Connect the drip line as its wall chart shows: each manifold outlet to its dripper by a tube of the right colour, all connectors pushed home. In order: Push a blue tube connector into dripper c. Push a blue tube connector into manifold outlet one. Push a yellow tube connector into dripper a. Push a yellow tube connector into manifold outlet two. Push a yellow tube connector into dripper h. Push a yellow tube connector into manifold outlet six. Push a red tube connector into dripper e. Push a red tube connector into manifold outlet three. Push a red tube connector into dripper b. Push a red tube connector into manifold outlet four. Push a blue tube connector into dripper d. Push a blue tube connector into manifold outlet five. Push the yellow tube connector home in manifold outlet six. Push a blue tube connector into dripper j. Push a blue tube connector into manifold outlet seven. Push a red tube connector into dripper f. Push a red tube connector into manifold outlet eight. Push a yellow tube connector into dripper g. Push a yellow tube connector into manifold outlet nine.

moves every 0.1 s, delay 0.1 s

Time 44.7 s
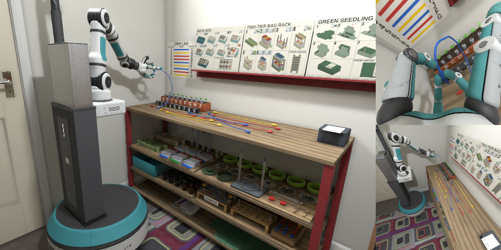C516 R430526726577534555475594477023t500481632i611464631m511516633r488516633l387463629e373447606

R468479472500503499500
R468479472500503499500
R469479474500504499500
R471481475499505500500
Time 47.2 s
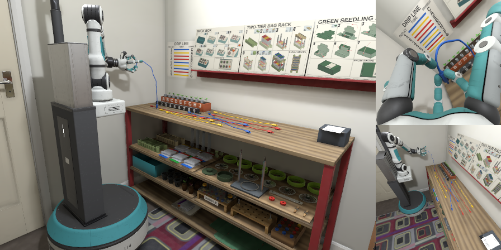C516 R404513710583506555490599504022t500481632i611464631m511516633r488516633l387463629e373447595

hold
hold
hold
hold
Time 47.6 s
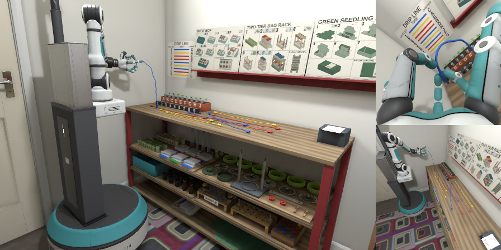C516 R404513711584506554490599504022t500481632i611464631m511516633r488516633l387463629e373447595

hold
hold
R501499498501500500500
R501498499502500501500
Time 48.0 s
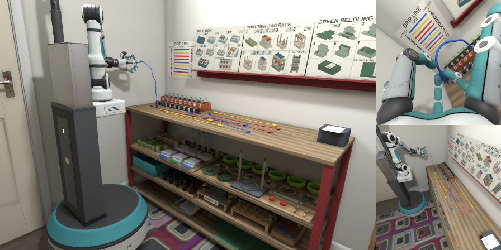C516 R404513711584506554490599504022t500481632i611464631m511516633r488516633l387463629e373447595

R500496499504500503500r528501488
R500494499506499504500
R500493500507499504500
R501493500507500505500
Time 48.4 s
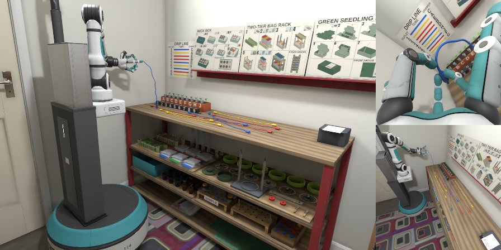C516 R404511711583506555486598511022t500481632i611464631m511516633r488515633l387463629e373447593

R500492500508500505500t500499500
R500492500508499505500t500499500
R500493500507499504500t500500501
R501493500506500504500t500501500
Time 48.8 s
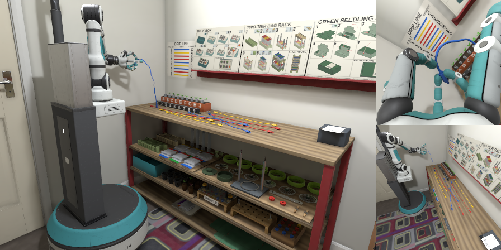C516 R404508712582506556479596521023t500481632i611464631m511515633r488515633l387463629e373447591

R501495500505500503500
R500497499503500502500
hold
hold
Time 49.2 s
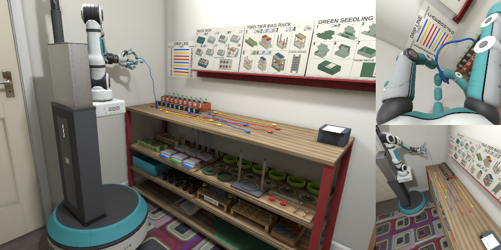C516 R404505712582505557475593528022t500481633i611464631m511515633r488515633l387463629e374447590

hold
hold
hold
hold
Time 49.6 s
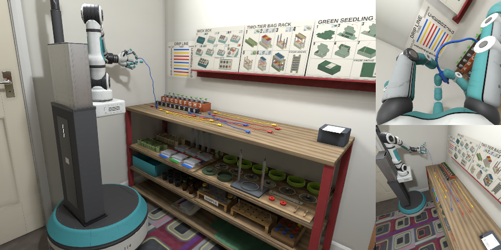C516 R404505712582505557475593527022t500481633i611464631m511515633r488515633l387463629e374447590

hold
R501498498
R501497498
R501494498m474491477
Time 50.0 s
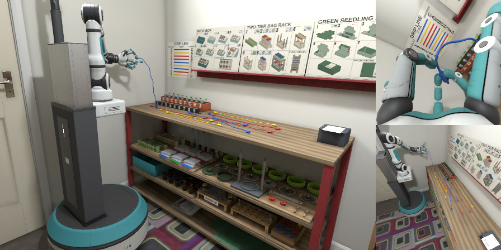C516 R404505712582505557475593527022t500481633i611464631m511515633r488515633l387463629e374447590

R502492498
R502490498r527501487
R502490498
R502491498t500500499
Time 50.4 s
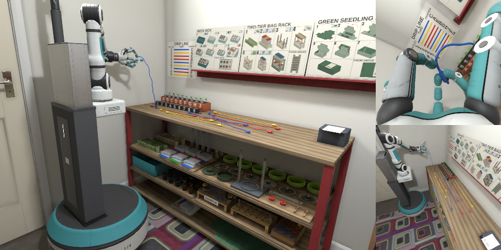C516 R405501712582505557475593527022t500481633i611464631m511516633r488515633l387463629e374447587

R502492498
R501494498
R501496498t500500501
hold
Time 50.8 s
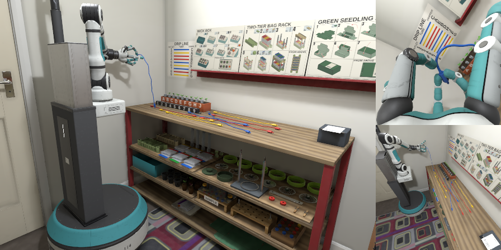C516 R405498712582505557475593527022t500481632i611464631m511515632r488515632l387463629e375447585

hold
hold
hold
hold
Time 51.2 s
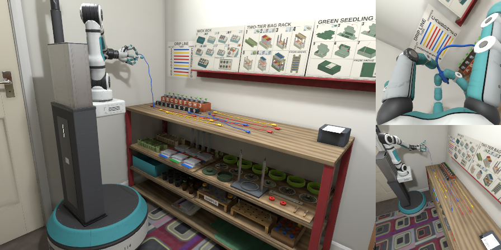C516 R405498712582505557475593527022t500481633i611464631m511515632r488515632l387463629e375447585

hold
hold
hold
hold
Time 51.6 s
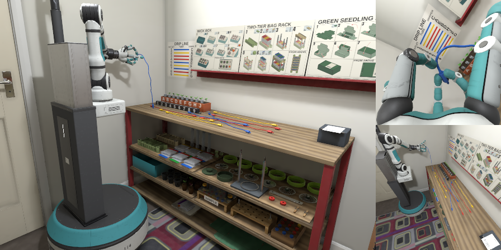C516 R405498712582505557475593527022t500481633i611464631m511515632r488515632l387463629e375447585

hold
hold
hold
hold
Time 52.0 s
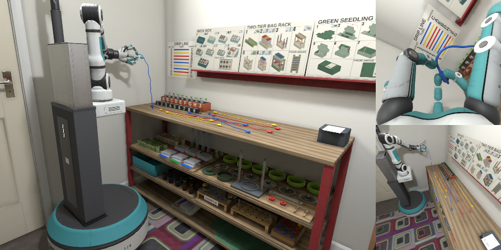C516 R405498712582505557475593527022t500481633i611464631m511515632r488515632l387463629e375447585

Rt500499500
hold
hold
hold
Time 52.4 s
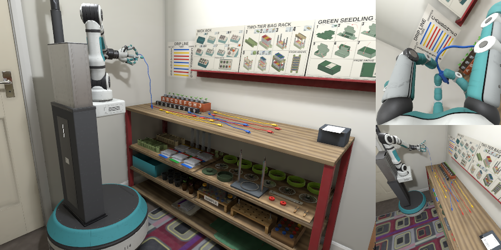C516 R405498712582505557475593527023t500481633i611464631m511515632r488515632l387463629e375447585

Rt500501500
hold
hold
hold
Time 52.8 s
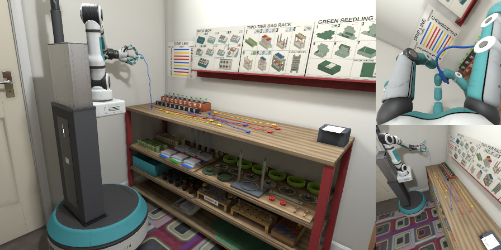C516 R405498712582505557475593527022t500481633i611464631m511515632r488515632l387463629e375447585

hold
hold
hold
hold
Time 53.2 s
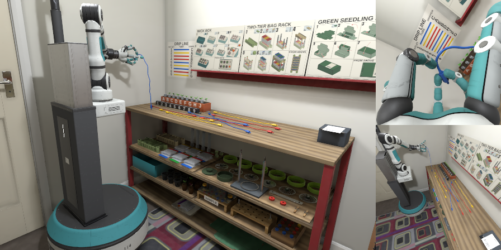C516 R405498712582505557475593527022t500481633i611464631m511515632r488515632l387463629e375447585

hold
hold
hold
hold
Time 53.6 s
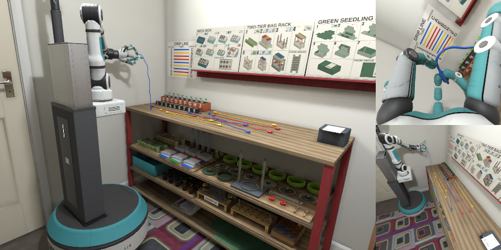C516 R405498712582505557475593527022t500481633i611464631m511515632r488515632l387463629e375447585

hold
hold
hold
hold
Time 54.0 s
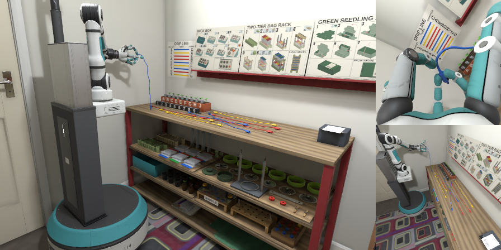C516 R405498712582505557475593527022t500481633i611464631m511515632r488515632l387463629e375447585

Rt500500499
Rm474491478
R501501499500499500500
R503506501499498500500
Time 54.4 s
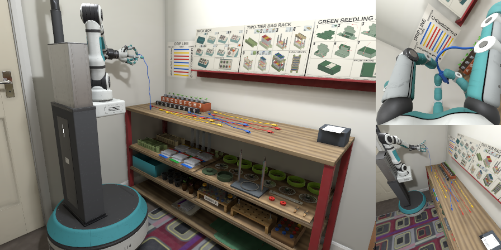C516 R405498712582505557475593527022t500481632i611464631m511515633r488515632l387463629e375448585

R507512503497497499500r527502488
R514521507494496498500
R520528512492494498500t500500501
R525531516491495498500
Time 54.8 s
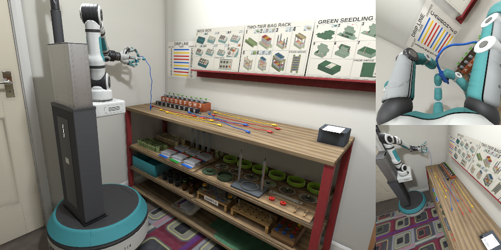C516 R409505715579508561475595520023t500481632i611464631m511515633r488515632l387463629e373447589

R529531517491496499500
R531530519492497499500
R532529519492497499500
R533528519492498499500
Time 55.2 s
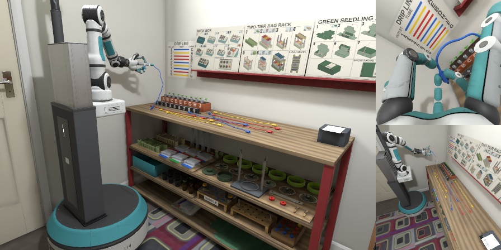C516 R422518724576515564476597506022t500481633i611464631m511515633r488515632l387463629e373447602

R533526520493498499500
R534526520494499499500t500501500
R534526520494499498500
R534525521494499498500
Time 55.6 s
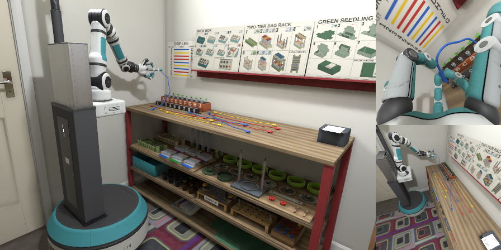C516 R437530733575521563478597495022t500481633i611464631m511516633r488515632l387463629e377450618

R534525521495499497500
R534525521497499496500
R534525522497498496500
R534524523497498495500t500500499
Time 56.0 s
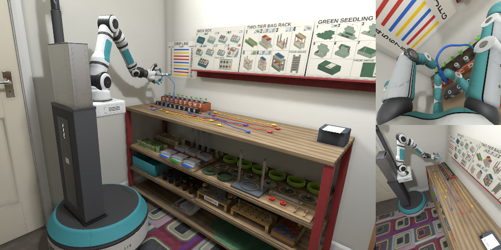C516 R452541742575522563482598487022t500481633i611464631m511516633r488515632l387463629e385456634

R534524523498498494500
R532524523499498494500
R529523521500498494500
R524521518500498495500
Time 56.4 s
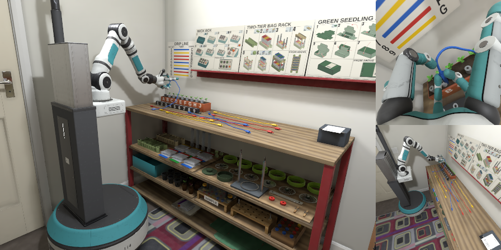C516 R467552752575518564490598483022t500481632i611464631m511515633r488515632l387463629e395467647

R517518514500498497500
R510512508501499498500
R505507503
R502503501
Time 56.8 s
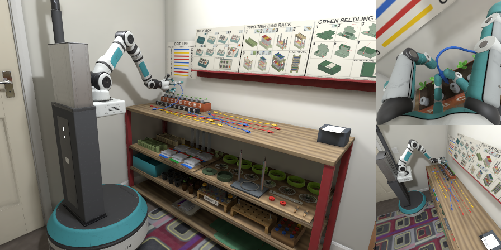C516 R473558758574515565495598483022t500481632i611464631m511515633r488515632l387463629e399473653

hold
hold
hold
hold
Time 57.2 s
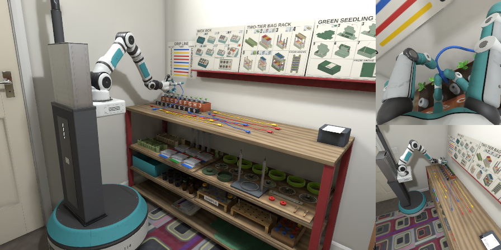C516 R473559758574515565495598483022t500481632i611464631m511515633r488515632l387463629e399473653

R501501498
R501505497t500500501
R501509496
R500511496
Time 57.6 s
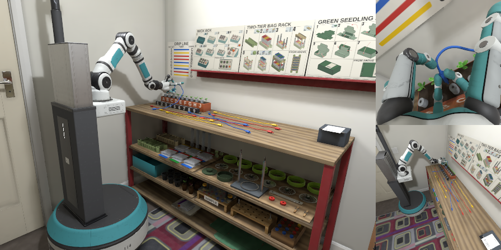C516 R474560758574515565495598483022t500481633i611464631m511515633r488515632l387463629e400474654

R500511496
R501509497
R501506498
R500504499
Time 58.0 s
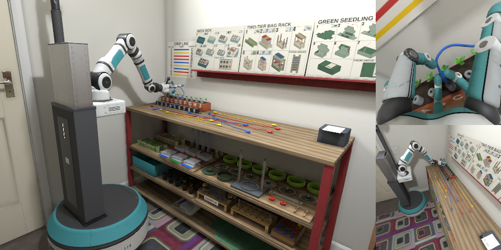C516 R474564757574515565495598483022t500481633i611464631m511515633r488515632l387463629e401476655

R500503499t500500499
R500503498m475492478
hold
hold
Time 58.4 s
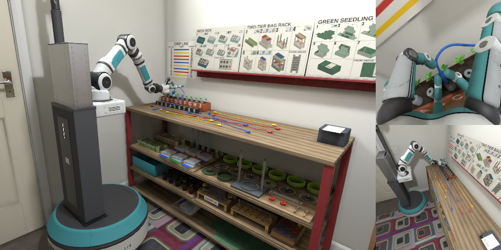C516 R474565757574515565495598483022t500481632i611464631m511515632r488515632l387463629e401477656

hold
hold
hold
Rt500501500m474492478
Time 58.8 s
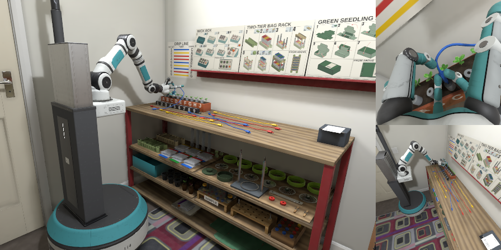C516 R474565757574515565495598483022t500481632i612464631m511515632r488515632l387463629e401477656

hold
hold
hold
hold
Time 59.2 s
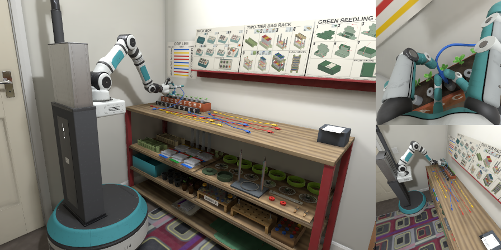C516 R474565757574515565495598483022t500481633i612464630m511515632r488515632l387463629e401477656

R500502497497500503500
R499502495494500505500
R498503494493500506500
R497504495493500507500m474493479
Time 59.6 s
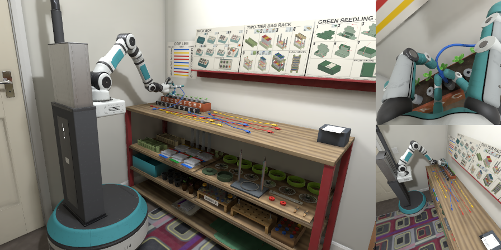C516 R473565757573521564491597478022t500481632i612464630m511515632r488515632l387463629e400474654

R497505495493500507500t500500501r528502488
R497506494494500506500
R497507496495500504500
R498508497
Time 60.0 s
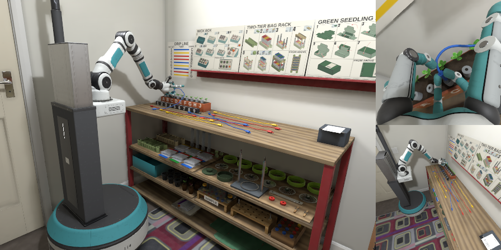C516 R473566757571532562483594471020t500482632i612464630m511514632r488514632l387463629e399472652

R499508498m474495479
R501508498m474496479r527504488
R501507496m474496480
R501507494m474497480
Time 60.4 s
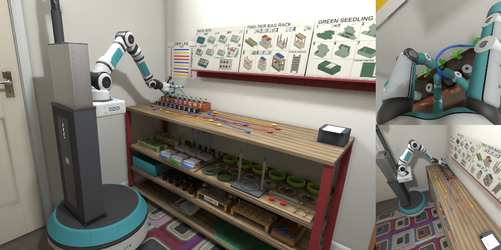C516 R473567757571533562483594470020t500481633i612464630m511513631r488513632l387463629e400473652

R500507495
R499507496m474498481r527505489
hold
Rr527506490
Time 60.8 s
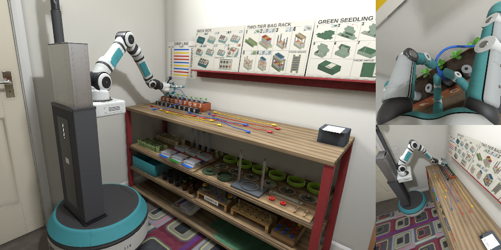C516 R473567757571533562482594470020t500481633i612464630m511513631r488513632l387463629e400473652

Rm473499482
Rm473500482
Rr526507490
hold
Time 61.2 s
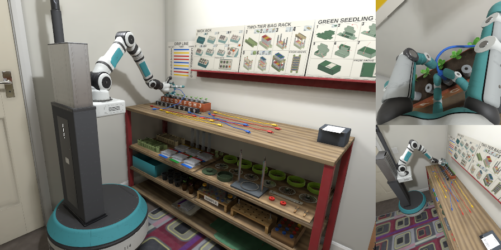C516 R473567757571533562482594470020t500481633i612464630m511513631r488513632l387463629e400473652

Rm473501483
Rr526507491
Ri502499498
R499507496m474502483r526508491
